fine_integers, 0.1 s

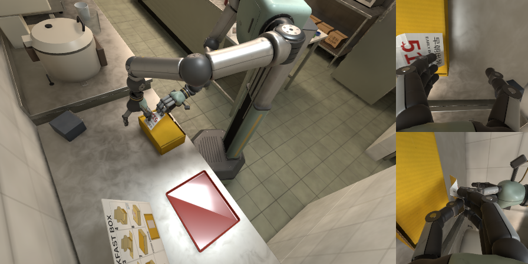R 511 154 970, 81 47 -34, 30 16 94, 0, tips 0 -6 145, 23 0 145, 0 7 147, -23 0 145. L 631 197 957, 8 5 -99, 87 49 10, 95, tips 0 57 145, 23 -56 147, 0 -56 147, -23 -56 147. Base. Camera 527 842 1780, -20 -55 -81, -98 13 15
51096,15438,96971,11001,18966,13351,0,0,-603,14464,2303,34,14470,0,715,14718,-2303,14,14488,63094,19719,95651,15567,26723,1391,9542,0,5744,14522,2303,-5596,14676,0,-5567,14654,-2303,-5578,14651,0,0,0

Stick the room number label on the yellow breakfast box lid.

50704,15244,95832,11000,18965,13370,0,0,22,14180,2303,48,14464,0,-511,14171,-2303,25,14482,63075,19729,95659,15569,26726,1406,9595,0,5711,14512,2303,-5551,14664,0,-5572,14646,-2303,-5586,14644,-1,-4,-1
